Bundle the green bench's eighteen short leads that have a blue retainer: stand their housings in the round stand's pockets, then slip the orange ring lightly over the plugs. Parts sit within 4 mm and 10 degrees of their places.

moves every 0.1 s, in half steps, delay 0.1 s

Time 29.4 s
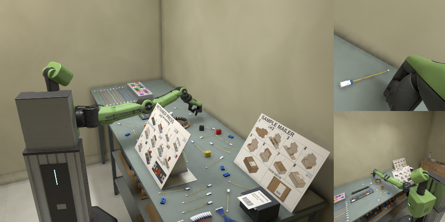C524 R551717724505600504596494526000t521545581i517548624m506544574r490540566e468678669

R500466497
R499486498
hold
hold
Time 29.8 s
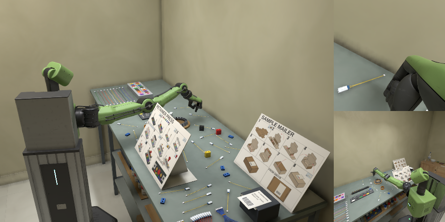C524 R551711724505600506596493527000t521545581i517548624m506544574r490540566e468676668

hold
Rt500500508i499508503
Rt498491529i497527505
Rt496467542i498546502
R500500500t495449534i499548497
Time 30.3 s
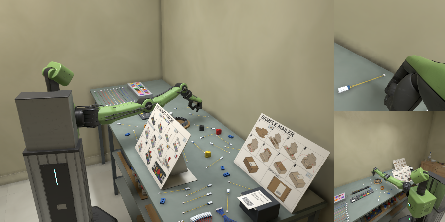C524 R551711724505600506596494527000t520542598i515564628m506544574r490540566e468676668

Rt496453517i500534495
Rt498470502
hold
Rt500495499
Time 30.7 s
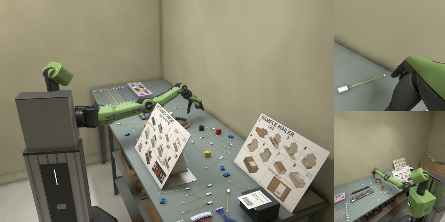C524 R551711724505600506596494527069t515491624i515604624m506544574r490540566e468676668

hold
R500500497500502500500t500503501i500496501
R505500475500514503500t500513501i500488501
R511498450498526507500t500513501i500488501
R512496439498532507500t500511500i500491500
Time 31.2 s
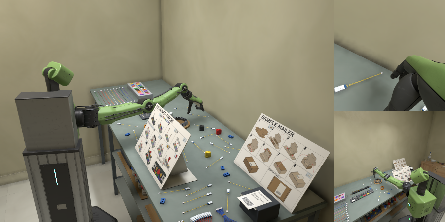C524 R552711720504600505598495520059t515496625i515596626m506544574r490540566e469677667

R510494443498530507500t500508496i500490490
R505496465498520504500t500510490i500489485
Rt500512483i501489483
Rt501509486i502491490
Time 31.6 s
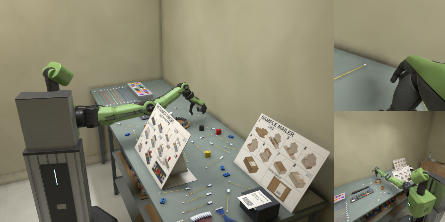C524 R554710711501600504600499503038t516509619i515581614m506544574r490540566e471679663

R498500501t501511491i502490496
Rt501510496i501490499
Rt501510499i501495500
Rt501509499i501495500
